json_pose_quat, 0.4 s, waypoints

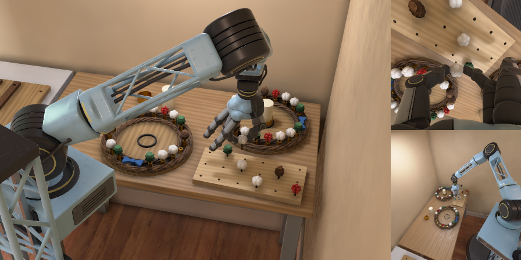R 713 -176 115, 0 0 -100, -74 67 0, 27, tips 0 -25 175, 30 110 169, 0 25 178, -30 115 164. Base. Camera -499 -821 1271, 63 44 -64, 57 -82 1
{"arm": {"position": [0.713, -0.176, 0.115], "rotation": [0.001, -0.404, 0.915, 0.002], "gripper": 0.027, "thumb": [0.000, -0.025, 0.175], "index": [0.030, 0.110, 0.169], "middle": [0.000, 0.025, 0.178], "ring": [-0.030, 0.115, 0.164]}, "base": [0.000, 0.000, 0.000]}

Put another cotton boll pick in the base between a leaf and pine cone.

{"arm": {"position": [0.706, -0.086, 0.136], "rotation": [-0.001, -0.404, 0.915, 0.003], "gripper": 0.013, "thumb": [0.000, -0.004, 0.166], "index": [0.030, 0.108, 0.170], "middle": [0.000, -0.010, 0.163], "ring": [-0.030, 0.103, 0.173]}}
